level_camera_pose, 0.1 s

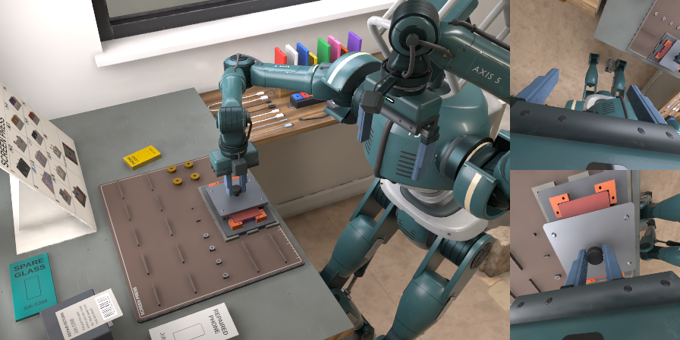R -62 865 976, 1 100 0, 92 0 40, 25. L 207 500 647, 0 100 0, -56 0 83, 110. Base. Camera 936, -1 64 77, 100 2 0
R484716494501600500592500540025 L552625412500600500444500583110 B500500500

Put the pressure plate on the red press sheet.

R484717494501600500592500540000
